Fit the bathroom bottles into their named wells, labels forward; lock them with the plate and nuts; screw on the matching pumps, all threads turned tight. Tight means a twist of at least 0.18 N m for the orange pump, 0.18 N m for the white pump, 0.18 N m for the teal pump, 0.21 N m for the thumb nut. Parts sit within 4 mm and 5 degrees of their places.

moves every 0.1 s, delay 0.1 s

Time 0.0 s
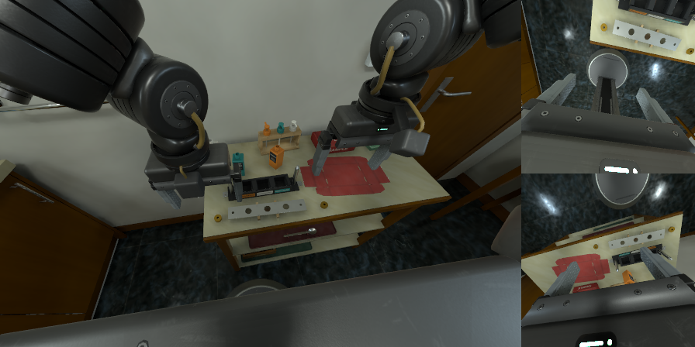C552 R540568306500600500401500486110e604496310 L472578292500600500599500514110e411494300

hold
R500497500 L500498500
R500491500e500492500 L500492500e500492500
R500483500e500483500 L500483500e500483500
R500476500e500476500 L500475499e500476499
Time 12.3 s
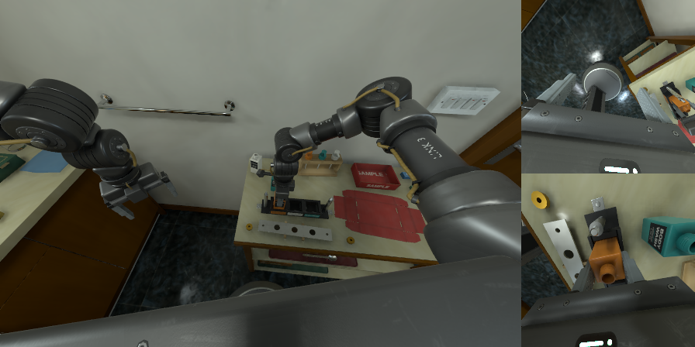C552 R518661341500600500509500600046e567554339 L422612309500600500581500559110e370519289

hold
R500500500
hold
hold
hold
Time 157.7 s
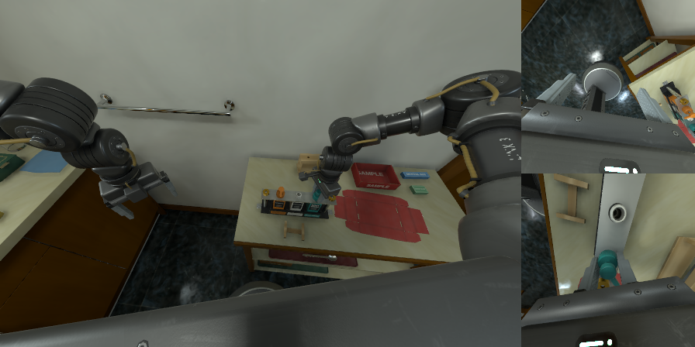C552 R554650338500600499478501598031e604547330 L422612309500600500581500559110e369519289

R500499500500560500500
R500499500500560500500e502503499 Le500501500
R500499500500560499500
R500499500500560499500
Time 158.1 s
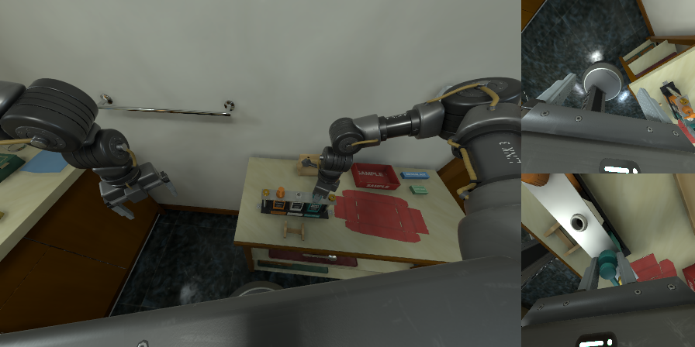C552 R554650338500600499555501583031e605550329 L422612309500600500581500559110e369519289

R500499500500560499500
R500499500500560499500
R500499500500555499500e500502500 Le500499500
R500499500500548499500
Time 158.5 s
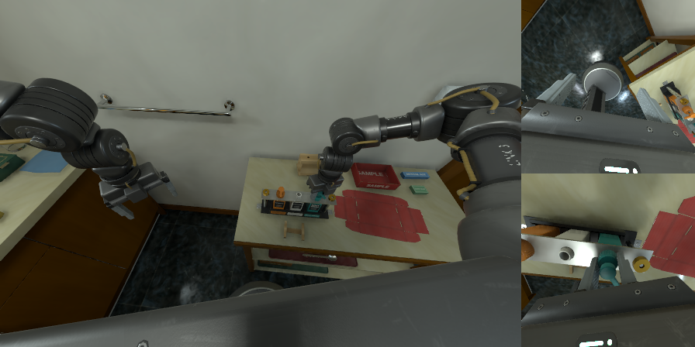C552 R554650338499600500599501517031e606552328 L422612309500600500581500559110e369519289

R500499500500537499500
R500499500500525499500
R500499500500513499500
hold
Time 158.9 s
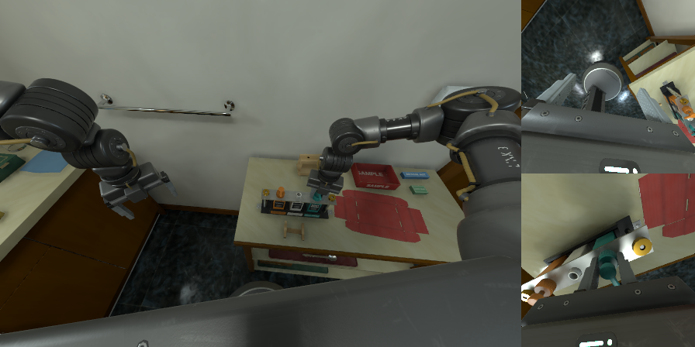C552 R554650338500600500594500465031e607553328 L422612309500600500581500559110e370519289

hold
hold
R500499500500503500500
R501499500500507500500
